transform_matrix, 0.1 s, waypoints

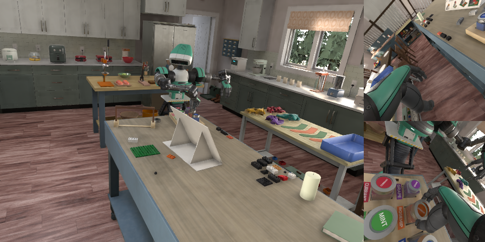R 539 -104 109, 0 -1 -100, -70 71 0, 51, tips 15 14 124, 24 80 125, 6 80 125, -10 43 56, -22 42 51. L 440 276 193, -1 0 -100, -100 0 1, 61, tips 15 -9 124, 24 -84 125, 6 -85 125, -10 -40 66, -22 -39 59. Base. Camera 2387 -1125 770, -84 42 -34, 42 90 8
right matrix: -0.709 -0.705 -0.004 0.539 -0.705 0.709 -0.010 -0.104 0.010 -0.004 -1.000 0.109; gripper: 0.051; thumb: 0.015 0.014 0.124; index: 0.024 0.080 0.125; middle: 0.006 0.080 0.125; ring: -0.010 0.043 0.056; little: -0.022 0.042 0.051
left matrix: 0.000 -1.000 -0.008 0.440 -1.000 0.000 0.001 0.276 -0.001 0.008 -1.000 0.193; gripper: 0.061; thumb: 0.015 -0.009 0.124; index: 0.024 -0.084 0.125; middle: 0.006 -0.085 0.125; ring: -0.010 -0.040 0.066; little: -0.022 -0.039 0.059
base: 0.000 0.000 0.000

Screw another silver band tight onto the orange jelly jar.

right matrix: -0.709 -0.705 -0.004 0.539 -0.705 0.709 -0.009 -0.104 0.009 -0.004 -1.000 0.103; gripper: 0.037; thumb: 0.016 0.038 0.119; index: 0.022 0.069 0.124; middle: 0.007 0.068 0.122; little: -0.021 0.042 0.051
left matrix: -0.005 -1.000 -0.006 0.439 -1.000 0.005 0.003 0.275 -0.003 0.006 -1.000 0.193; gripper: 0.062; thumb: 0.015 -0.008 0.124; ring: -0.010 -0.040 0.065; little: -0.021 -0.040 0.058
base: 0.000 0.000 -0.001
